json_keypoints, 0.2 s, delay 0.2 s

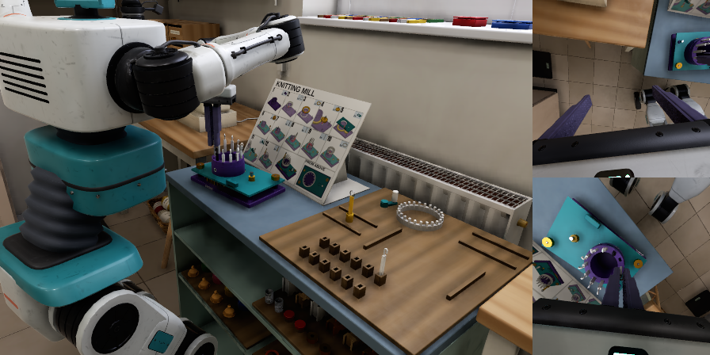R 431 46 850, 0 0 -100, -40 91 0, 7. L 399 324 1007, 0 0 -100, 0 -100 0, 128. Base. Camera -358 -750 1236, 73 55 -41, 61 -79 1
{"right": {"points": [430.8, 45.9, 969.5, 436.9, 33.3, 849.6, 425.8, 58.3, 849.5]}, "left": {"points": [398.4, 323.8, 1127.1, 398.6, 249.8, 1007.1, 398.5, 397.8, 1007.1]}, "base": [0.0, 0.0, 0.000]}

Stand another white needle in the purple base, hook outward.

{"right": {"points": [430.5, 46.0, 949.0, 438.7, 28.9, 829.1, 423.6, 63.0, 828.9]}, "left": {"points": [398.5, 323.8, 1127.1, 398.6, 249.8, 1007.1, 398.5, 397.8, 1007.1]}, "base": [0.0, -0.1, 0.000]}
